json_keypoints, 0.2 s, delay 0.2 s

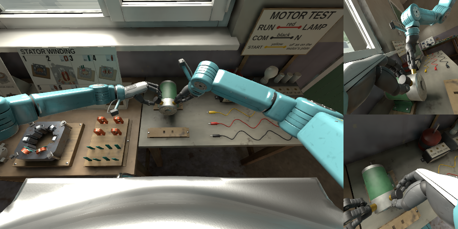R 484 -37 910, -1 64 -77, 51 -66 -55, 31, tips 14 24 124, 24 70 126, 6 70 125. L 483 71 910, 1 -64 -77, -49 67 -56, 31, tips 15 -24 124, 24 -70 125, 6 -70 125. Base. Head 0 60. Camera 112 0 1417, 50 0 -87, 0 -100 0
{"right": {"points": [484.3, -113.8, 1002.0, 470.5, -19.9, 924.3, 496.7, -53.3, 896.0], "thumb": [14.5, 24.0, 124.3], "index": [24.2, 69.8, 125.6], "middle": [6.5, 70.1, 125.2]}, "left": {"points": [482.6, 148.0, 1002.2, 471.1, 88.0, 895.9, 495.9, 54.0, 924.5], "thumb": [15.0, -24.1, 124.4], "index": [23.9, -70.0, 125.3], "middle": [6.5, -70.0, 125.5]}, "base": [0.0, 0.0, 0.000], "head": [-0.002, 1.048]}

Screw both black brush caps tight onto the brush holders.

{"right": {"points": [485.2, -114.5, 1001.8, 459.0, -33.8, 913.1, 509.2, -39.9, 907.4], "thumb": [14.7, 24.4, 124.3], "index": [24.1, 69.0, 125.6], "middle": [6.5, 70.2, 125.2]}, "left": {"points": [481.7, 147.9, 1002.5, 457.3, 73.9, 907.7, 507.7, 67.3, 913.7], "thumb": [15.1, -23.8, 124.5], "index": [23.9, -69.8, 125.3], "middle": [6.5, -70.1, 125.4]}, "head": [0.001, 1.046]}
